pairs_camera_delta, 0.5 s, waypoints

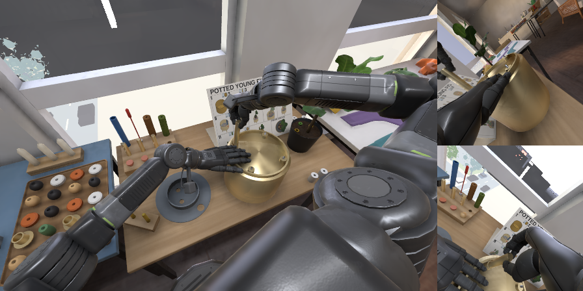R 65 -72 590, -2 63 78, -41 -71 57, 9, tips 14 35 123, 24 59 125, 6 58 124, -10 43 56, -22 42 51. L 17 98 648, 26 54 80, -90 43 0, 31, tips 57 -103 75, 27 -145 95, 4 -155 99, -18 -146 97, -40 -124 84. Base. Head -38 48. Camera 679, 2 -65 -76

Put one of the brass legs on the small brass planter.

R: position x=-2 y=+0 z=+0 rotation rx=-0.2 ry=+24.1 rz=+28.0 grip=-9 thumb thumb_x=+4 thumb_y=+17 thumb_z=-6 index index_x=-2 index_y=-10 index_z=-4 middle middle_x=+1 middle_y=-7 middle_z=-3 ring ring_x=+0 ring_y=-1 ring_z=+0 little little_x=+0 little_y=+0 little_z=+0 | L: position x=-2 y=+9 z=+8 rotation rx=-2.0 ry=-2.2 rz=+1.6 grip=-15 thumb thumb_x=-6 thumb_y=-2 thumb_z=-1 index index_x=-1 index_y=+6 index_z=+7 middle middle_x=+2 middle_y=+9 middle_z=+10 ring ring_x=+1 ring_y=+6 ring_z=+6 little little_x=+0 little_y=+3 little_z=+3 | base forward=+0 left=+0 turn_left=+0.0
